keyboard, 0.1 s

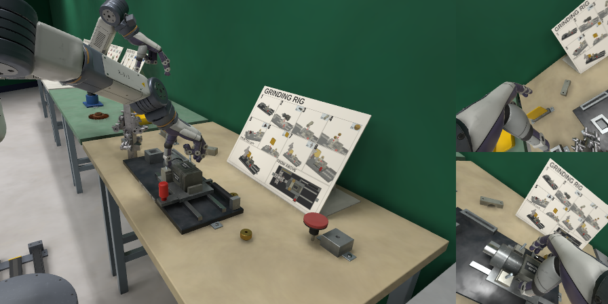R -111 355 793, -6 99 8, 84 1 55, 71, tips 15 4 124, 23 90 126, 6 90 125, -10 41 66, -22 39 59. L -262 172 1116, 0 100 0, -83 0 -56, 96, tips 15 12 123, 23 -106 124, 6 -106 125, -10 -40 66, -21 -39 59. Base. Camera 466, 1 38 92, 100 -4 0

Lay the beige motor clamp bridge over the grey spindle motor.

R> a4 r13 w1 q1
